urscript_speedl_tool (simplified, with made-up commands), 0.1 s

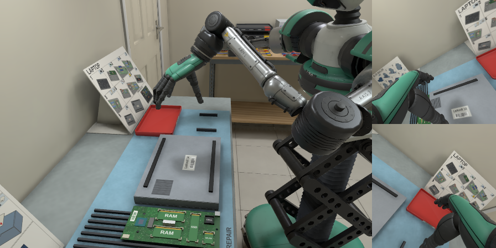R -14 369 942, 0 100 0, -99 0 13, 96, tips 15 -12 123, 21 106 124, 4 106 125, -13 107 122, -28 104 102. L -23 287 683, 0 100 0, 99 0 11, 96, tips 15 12 123, 21 -106 124, 4 -106 125, -13 -107 122, -28 -104 102. Base. Camera 1330, -1 47 88, 100 2 0

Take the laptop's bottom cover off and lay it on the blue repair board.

right: speedl(in_tool([0.001, 0.003, 0.053, 0.00, 0.00, 0.00]), a=5)
right: rq_move(0)
right: set_thumb([0.000, 0.000, 0.000])
right: set_index([0.000, 0.000, 0.000])
right: set_middle([0.000, 0.000, 0.000])
right: set_ring([0.000, 0.000, 0.000])
right: set_little([0.000, 0.000, 0.000])
left: speedl(in_tool([0.002, -0.003, 0.053, 0.00, 0.00, 0.00]), a=5)
left: rq_move(0)
left: set_thumb([0.000, 0.000, 0.000])
left: set_index([0.000, 0.000, 0.000])
left: set_middle([0.000, 0.000, 0.000])
left: set_ring([0.000, 0.000, 0.000])
left: set_little([0.000, 0.000, 0.000])
set_base([0.000, 0.000, 0.00])
